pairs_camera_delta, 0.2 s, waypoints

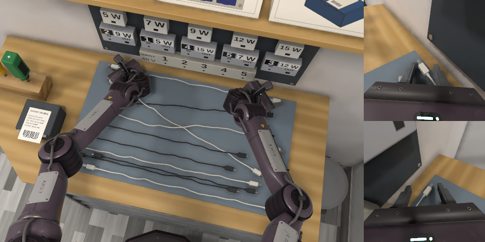R 318 -87 1255, 73 -14 67, 45 84 -31, 62. L -243 -201 1340, -51 -40 76, 79 -58 22, 42. Base. Camera 1202, 0 -36 -93

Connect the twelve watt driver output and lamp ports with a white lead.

R: position x=+0 y=-1 z=+1 rotation rx=-0.1 ry=+0.0 rz=+0.0 | L: position x=-1 y=+2 z=+4 rotation rx=-0.5 ry=+0.4 rz=-0.2 grip=-40 | base forward=+0 left=+0 turn_left=+0.0
